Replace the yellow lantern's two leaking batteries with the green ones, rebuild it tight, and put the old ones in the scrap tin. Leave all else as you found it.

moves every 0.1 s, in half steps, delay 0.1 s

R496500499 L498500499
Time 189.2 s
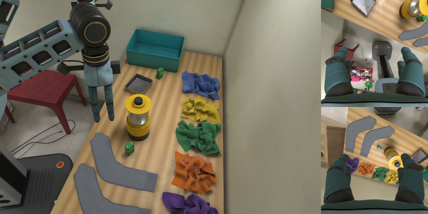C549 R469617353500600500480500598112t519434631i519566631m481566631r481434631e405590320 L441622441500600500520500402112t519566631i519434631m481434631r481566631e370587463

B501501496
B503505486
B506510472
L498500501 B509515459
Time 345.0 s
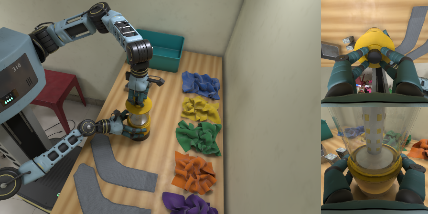C549 R489698393588527538540500408097t518444631i519558631m481557632r481444632e388684316 L490660393499600499497499400024t519520631i519480631m481480631r481520631e449612458

hold
hold
hold
hold
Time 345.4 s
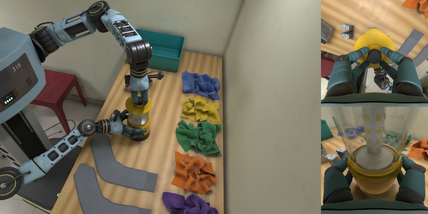C549 R489698393588527538540500408097t519444631i519558631m481557632r481444632e388684316 L490660393500600500522500402024t519520631i519480631m481480631r481520631e449611458

Rt501535500i499454498m499457498r499542498
Ri499454498m499457498r499542498
Ri499454498m499457498r499542498 Lt500496500i500504500m500504500r500496500
L498498499
L498498499499502502500t500496500m500504500r500496500
L498498499499506502500t500496500i500504500m500504500r500496500
L498498499500516500500t500496500i500504500m500504500r500496500
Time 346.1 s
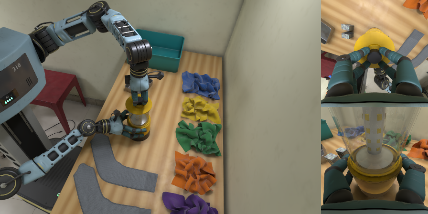C549 R489698393588527538540500408097t519444631i519558631m481557632r481444632e388684316 L490660393500600500521500402017t519516631i519483631m481484631r481516631e449611457

L498498499500556500500t500496500m500504500r500496500e501502496
L498498501500600500500t500498500i500504500m500504500r500496500
L498498501500632500500t500501500i500499500m500499500r500498500
L498500499500646500500t500498499i500505498m500503498r500495498e504514499
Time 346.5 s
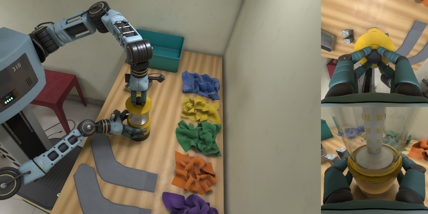C549 R489698393588527538540500408097t519444631i519558631m481557632r481444632e388684316 L490660393499600500485500401010t519513631i519486631m481488631r481513631e449612457

L498500499500652500500t500494497i500509496m500508496r500490496
L498500499498654499500t500491496i500514494m500513495r500487494
L498498499498654499500e504514499
L498498499498652499500t499494498
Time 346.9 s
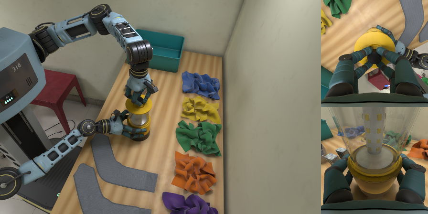C549 R489698393588527538540500408097t519444631i519558631m481557632r481444632e388684316 L490660393499600500414499448007t519511630i519488630m481490630r481511630e450615458

L496496499500652500500m500509496
L496496499500654500500i500511496e503508497
L496498499500654500500
L496496499500654500500
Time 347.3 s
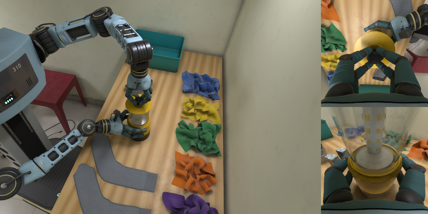C549 R489698393588527538540500408097t519444631i519558631m481557632r481444632e388684316 L490660393499600500406499534007t519511630i519488630m481490630r481511630e451617458

L496498499500652500500
L498498499500652500500e503512497
L496498499500652500500
L496498499500654500500
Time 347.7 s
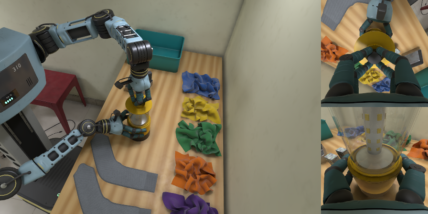C549 R489698393588527538540500408097t519444631i519558631m481557632r481444632e388684316 L490660393499600500466500594006t519511630i519488630m481490630r481511630e451619458

L496498501500654500500e503508497
L498498501500654500500
L498498501500652500500
L498498499500652500500e501506496
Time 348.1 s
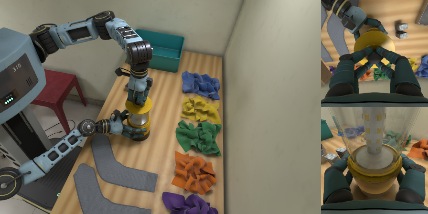C549 R489698393588527538540500408097t519444631i519558631m481557632r481444632e388684316 L490661393499600500552500585006t519511630i519488630m481490630r481511630e452621458

L496498499500652500500
L496498499500654500500
L496498501500654500500
L498498501500654500500e500506500
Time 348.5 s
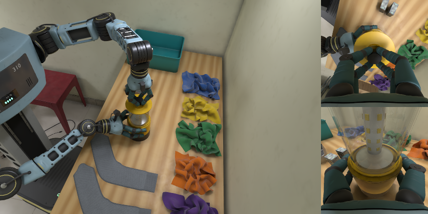C549 R489698393588527538540500408097t519444631i519558631m481557632r481444632e388684316 L490661393499600500599501514006t519511630i519488630m481490630r481511630e452622457

L498498501498654499500
L498498499498644499500
L498498501498604499500
L498498499501556498500
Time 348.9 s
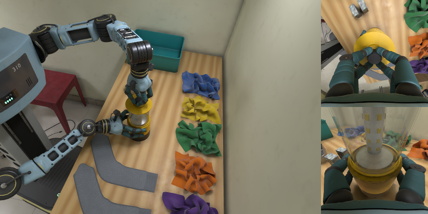C549 R489698393588527538540500408097t519444631i519558631m481557632r481444632e388684316 L490661393499600500575501434006t519511630i519488630m481490630r481511630e453623457

hold
Lt500497499i500507497m500506498r500494497
hold
hold
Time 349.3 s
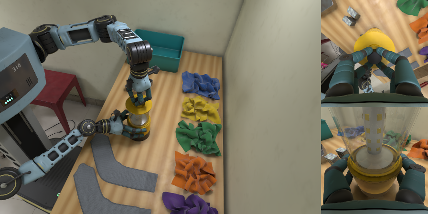C549 R489698393588527538540500408097t519444631i519558631m481557632r481444632e388684316 L490661393500600500564500423008t519512631i519488631m481489630r481512630e453623457

Lt500498500i500504499m500503499r500496499
Lt500499500i500501500m500501500r500499500
L498498501500496500500t500502500i500498500m500498500r500502500
L498498501500486500500t500504500i500496500m500496500r500504500
L498498501500446500500t500507500i500494500m500493500r500507500e498494499
L498498499500402500500t499507500i500492500m500492500r500508500
L498498499500368500500i500495500r500507500
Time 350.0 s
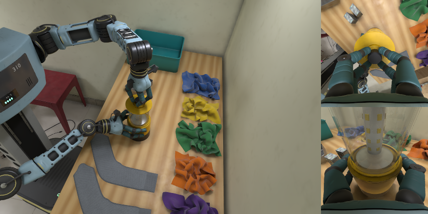C549 R489698393588527538540500408097t519444631i519558631m481557632r481444632e388684316 L490660393500600500581500442020t519518631i519482631m481483630r481518630e453623458

L498498499500352500500t500502500r500503500e499492498
L498498499500348500500m500499501r500500501
L496498499500348500500
L496500499500348500500e496488499
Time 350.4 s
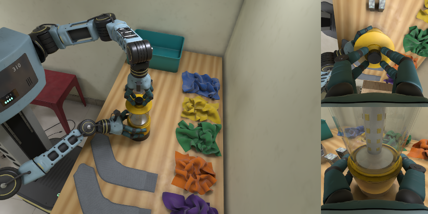C549 R489698393588527538540500408097t519444631i519558631m481557632r481444632e388684316 L490660393500600500597500524024t519520631i519480631m481479631r481520631e452622458

L498500499500346500500
L498498499500346500500
L498498499500346500500
L498500499500346500500e497490495
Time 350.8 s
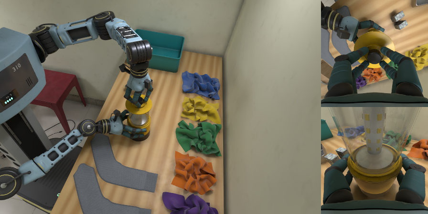C549 R489698393588527538540500408097t519444631i519558631m481557632r481444632e388684316 L490660393500600500542500591024t519520631i519480631m481480631r481520631e452620458

L498500499500346500500
L498498499500348500500
L496498499500348500500e497490497
L498498499500348500500
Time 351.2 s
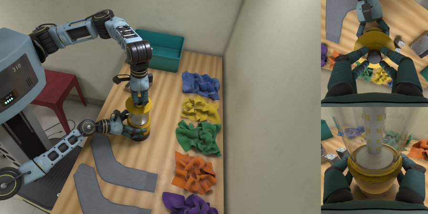C549 R489698393588527538540500408097t519444631i519558631m481557632r481444632e388684316 L490660393500600500457500590024t519520631i519480631m481480631r481520631e451619458

L498498499500346500500
L498498501500346500500e496488499
L496500501500346500500
L496500501500348500500
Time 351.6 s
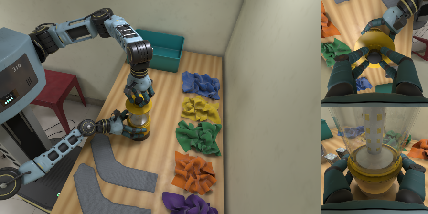C549 R489698393588527538540500408097t519444631i519558631m481557632r481444632e388684316 L490660393499600500403499523024t519520631i519480631m481480631r481520631e451617458

L496498499500348500500e495486496
L498498499501346498500
L498498499501346498500
L498498499501346498500e495486496
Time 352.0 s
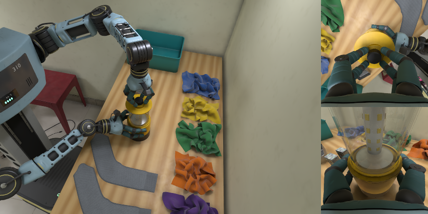C549 R489698393588527538540500408097t519444631i519558631m481557632r481444632e388684316 L490660393499600500421500439024t519520631i519480631m481480631r481520631e450614458

L498500499500348500500
L498498499500348500500e493482494
L498498499500354500500
L498498499500396500500
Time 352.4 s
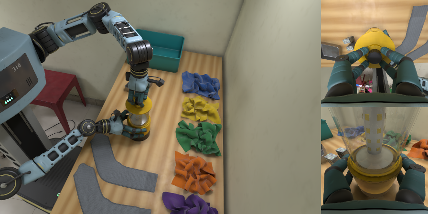C549 R489698393588527538540500408097t519444631i519558631m481557632r481444632e388684316 L490660393499600500497500400024t519520631i519480631m481480631r481520631e449612457

L496498499500444500500
hold
hold
L498500499
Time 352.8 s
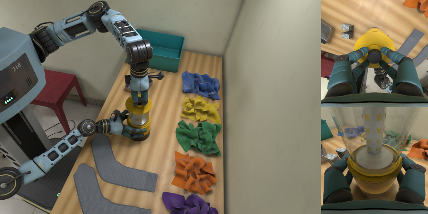C549 R489698393588527538540500408097t519444631i519558631m481557632r481444632e388684316 L490660393499600500521500402024t519520631i519480631m481480631r481520631e449611457

hold
Lt500496501i500504501m500506500r500494500
hold
L498498499501504498500t500496500i500504500m500506499
L498498501501506498500t500494500i500506500m500506500r500494500
L498498501500532500500t500494500i500506500m500506500r500494500
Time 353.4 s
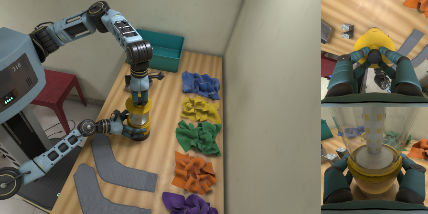C549 R489698393588527538540500408097t519444631i519558631m481557632r481444632e388684316 L490660393500600500520500402017t519516631i519483631m481485631r481515631e449611457

L498498499500574500500t500495500i500505500r500497500
L498500499500610500500t499500500m500500499r500500499e503510497
L498498499500630500500t499497498i500506497m500505497r500492496
L498498499500638500500t500493497i500511495m500511495r500486494
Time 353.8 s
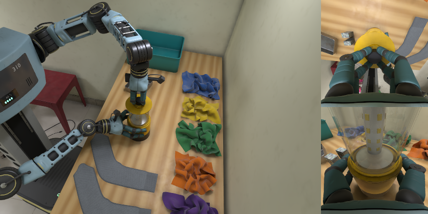C549 R489698393588527538540500408097t519444631i519558631m481557632r481444632e388684316 L490660393500600500477500403009t519512632i519487632m481488631r481513632e449613457

L498498499500640500500t500490496i500514494m500515494r500483493
L498498501500642500500r500485494e506512500
L496498501500642500500
L496496499500640500500
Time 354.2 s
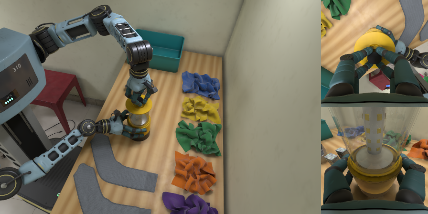C549 R489698393588527538540500408097t519444631i519558631m481557632r481444632e388684316 L490661393500600500414500449005t519510630i519489631m481490631r481511631e450615458

L496496499500640500500t499493497e503510497
L498496499500640500500
L498496499500642500500
L498496499500642500500e503510497
